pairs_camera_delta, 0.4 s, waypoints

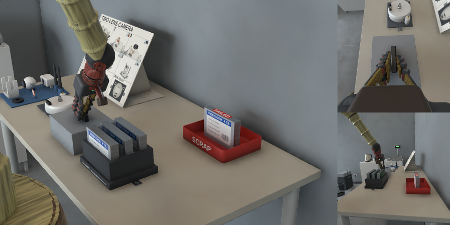R -280 -6 1530, -33 55 77, 82 -24 52, 15. Camera 728, -2 -91 -41

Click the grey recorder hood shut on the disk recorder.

position x=+10 y=-97 z=-62 rotation rx=+0.1 ry=+0.0 rz=+0.0 grip=-15
